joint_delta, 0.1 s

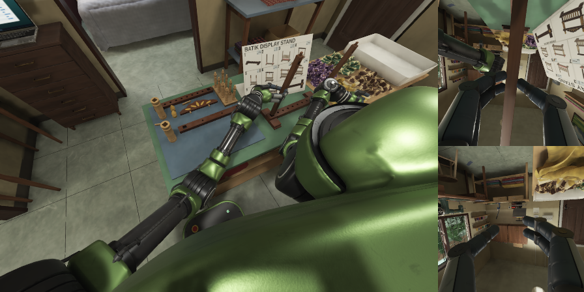R joints 59 35 72 -81 -89 -28, 257 -918 153, -25 -94 -23, 97 -25 -5, 39, tips 0 -29 145, 12 28 147, -12 27 146. L joints -59 41 70 -15 -30 -82, 456 -525 206, -3 -98 -19, 100 -3 -1, 14, tips 0 17 144, 12 -14 146, -12 -14 146. Torso joints 485. Base. Head -26 61. Camera 92 -33 673, 43 -21 -88, -43 -90 0

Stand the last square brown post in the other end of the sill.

R500500500500500500501t500500500i500500500m500500500 L502497498507511498486t500480492i500519491m500518493 B500500500 E500500
